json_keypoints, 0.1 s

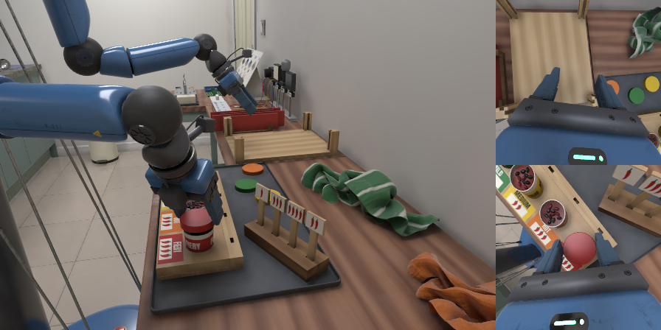R 364 -229 94, 23 39 -89, 86 -51 0, 61. L 568 254 160, 60 -16 -79, -26 -97 0, 67. Base. Camera 345 -754 400, 19 90 -39, 98 -21 -1
{"right": {"points": [336.2, -276.0, 201.0, 329.0, -208.7, 94.0, 398.6, -249.9, 94.0]}, "left": {"points": [496.6, 273.7, 254.9, 556.8, 212.0, 160.6, 579.4, 296.6, 160.3]}, "base": [0.0, 0.0, 0.000]}

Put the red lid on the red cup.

{"right": {"points": [336.3, -275.8, 199.5, 329.8, -209.1, 92.4, 397.8, -249.4, 92.4]}, "base": [0.1, 0.2, 0.000]}
